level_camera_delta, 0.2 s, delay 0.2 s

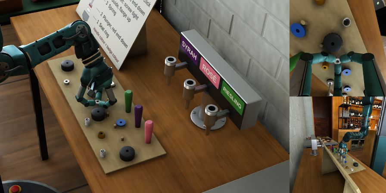R -102 994 1090, 0 100 0, -82 0 58, 13, tips 0 -15 136, 13 7 136, -12 7 135. Base. Camera 1010, 3 66 75, 100 -4 0

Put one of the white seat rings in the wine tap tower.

R533420505500500500487t500504498i494497497m505497497 B500500500
